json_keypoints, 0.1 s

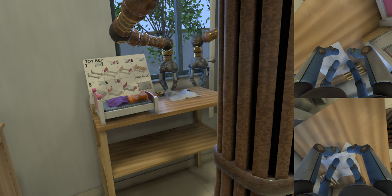R 712 -318 850, 0 0 -100, -32 95 0, 42, tips 0 -31 179, 30 0 179, 0 31 179, -31 0 179. L 731 -98 850, 0 0 -100, -14 99 0, 42, tips 0 31 179, 30 0 179, 0 -31 179, -31 0 179. Base. Camera -446 514 1144, 90 -34 -26, -37 -92 -8
{"right": {"points": [712.0, -317.4, 970.2, 722.3, -347.0, 850.3, 702.3, -288.4, 850.1], "thumb": [0.0, -30.6, 178.6], "index": [30.5, 0.1, 179.2], "middle": [0.1, 30.9, 178.7], "ring": [-30.8, 0.1, 178.9]}, "left": {"points": [730.2, -98.4, 970.0, 726.3, -67.7, 850.0, 735.2, -129.3, 850.1], "thumb": [0.0, 31.1, 179.0], "index": [30.4, -0.3, 178.8], "middle": [-0.2, -30.8, 178.8], "ring": [-31.2, 0.1, 179.0]}, "base": [0.0, 0.0, 0.000]}

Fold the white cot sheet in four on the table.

{"right": {"points": [699.4, -318.5, 969.6, 711.3, -347.7, 849.7, 688.0, -289.5, 849.5], "thumb": [0.0, -31.2, 179.3], "index": [30.6, 0.2, 179.1], "middle": [0.3, 31.8, 179.3], "ring": [-30.6, 0.0, 178.9]}, "left": {"points": [718.5, -97.5, 968.9, 713.9, -66.4, 848.9, 722.8, -128.3, 848.8], "thumb": [0.0, 31.2, 179.0], "index": [30.2, -0.2, 179.0], "middle": [-0.5, -31.5, 179.3], "ring": [-31.4, 0.4, 178.8]}, "base": [0.1, 0.0, 0.000]}
